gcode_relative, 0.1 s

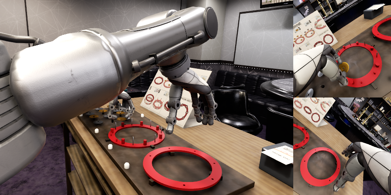R 602 -385 190, 0 0 -100, 99 17 0, 104, tips 9 -10 133, 25 112 135, 7 113 135, -11 113 131. L 574 0 79, -1 -14 -99, -100 4 0, 18, tips 16 -26 122, 17 -74 124, 7 -48 72, -11 -45 64. Camera 283 -794 376, 44 87 -24, 89 -45 3

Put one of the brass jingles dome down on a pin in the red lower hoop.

T1 G91 G1 X0.0 Y-0.1 Z0.0
T2 G91 G1 X-1.5 Y-22.3 Z0.1 A-0.1 B0.2 C3.7 S3.3
T2 M100 (middle) 0.0 0.0 -1.0
